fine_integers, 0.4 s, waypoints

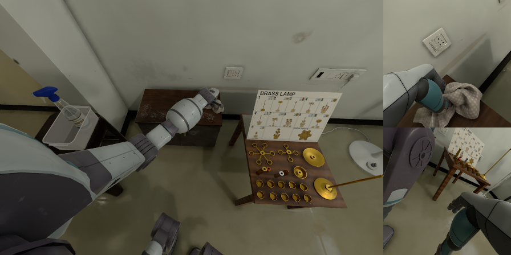R 107 -303 342, 1 0 -100, 100 0 1, 119, tips 21 -14 152, 30 130 154, 6 130 155. L 916 253 430, 19 4 -98, -97 -14 -19, 0, tips 21 -47 154, 30 -64 155, 6 -61 152. Base. Head 30 58. Camera 237 34 1214, 46 26 -85, 50 -87 0
10712,-30253,34151,22170,22207,57,11900,2132,-1361,15190,2992,12962,15359,576,13029,15450,91595,25346,43038,-22600,19503,-1776,0,2054,-4670,15358,3025,-6372,15528,602,-6058,15244,0,0,0,5237,10140

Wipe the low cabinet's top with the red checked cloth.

10710,-30252,34145,22171,22207,66,11900,2124,-1353,15192,2996,12954,15362,572,13023,15453,87205,25332,42401,-22626,19466,-1766,0,2644,-8480,13602,2793,-3682,14235,674,-5282,14819,4,5,3,5219,10142
